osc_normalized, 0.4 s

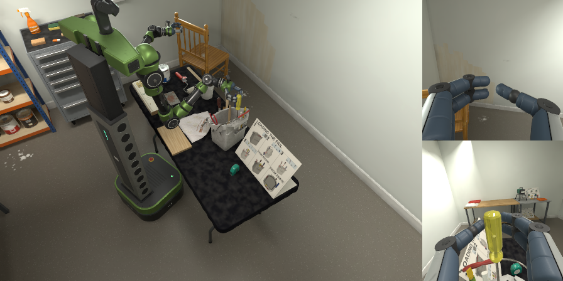R 423 -557 465, -33 -95 -1, -95 33 1, 24, tips 0 -20 145, 12 21 146, -12 21 146. L 845 327 427, 97 -23 3, -23 -97 -2, 9, tips 0 14 129, 12 -12 130, -12 -12 131. Base. Camera -612 -1259 1565, 48 42 -77, 66 -75 -1

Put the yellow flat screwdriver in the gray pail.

[0.004, -0.004, -0.065, 0.000, 0.000, 0.000, 0.85, 0.000, 0.000, 0.000, 0.000, 0.000, 0.000, 0.000, 0.000, 0.000, 0.000, 0.000, 0.000, 0.000, 0.000, 0.000, 0.86, 0.000, 0.000, 0.000, 0.000, 0.000, 0.000, 0.000, 0.000, 0.000, 0.000, 0.000, 0.000]
